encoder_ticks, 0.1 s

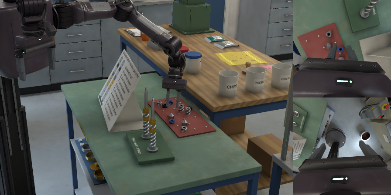R joints -20 142 48 117 -77 49 154, 396 -199 468, 0 0 -100, 0 -100 0, 110. L joints 91 72 -127 66 -43 39 -147, 466 502 108, 18 -43 -89, -88 -47 5, 34. Torso joints 828. Base. Camera 1398 -1026 924, -53 75 -40, 82 58 0
1825,3659,2597,3382,1173,2604,3804,110,3079,2872,599,2804,1557,2496,372,34,828,0,0,2048

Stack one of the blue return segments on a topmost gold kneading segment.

1825,3659,2596,3382,1173,2604,3803,110,3042,2856,588,2764,1609,2542,317,34,828,0,0,2048
